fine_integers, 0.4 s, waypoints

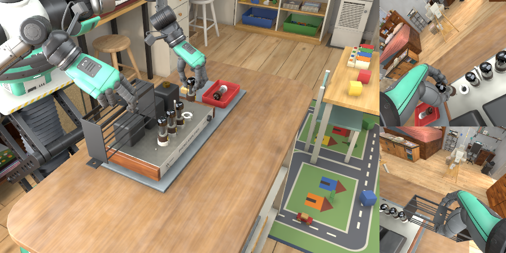R 545 -76 312, -4 37 -93, 99 13 0, 50, tips 14 14 124, 24 79 125, 6 79 125, -10 43 56, -22 42 51. L 500 263 175, -1 1 -100, -99 -12 1, 21, tips 15 -28 124, 24 -63 126, 6 -65 125, -10 -43 56, -22 -42 51. Base. Camera 1071 -517 738, -47 64 -60, 81 59 0
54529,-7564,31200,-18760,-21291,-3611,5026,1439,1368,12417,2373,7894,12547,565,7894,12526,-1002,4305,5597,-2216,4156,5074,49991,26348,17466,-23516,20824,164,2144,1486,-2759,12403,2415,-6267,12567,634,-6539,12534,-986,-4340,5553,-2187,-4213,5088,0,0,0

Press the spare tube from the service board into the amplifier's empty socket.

54487,-7539,31345,-18760,-21293,-3616,3594,1701,4061,11831,2226,6621,12316,599,6611,12166,-1023,4247,5576,-2129,4080,5223,50074,24547,16966,-23487,20798,116,738,1672,-4172,12022,2283,-5532,12359,612,-5872,12307,-998,-4368,5534,-2151,-4212,5088,-18,-4,0
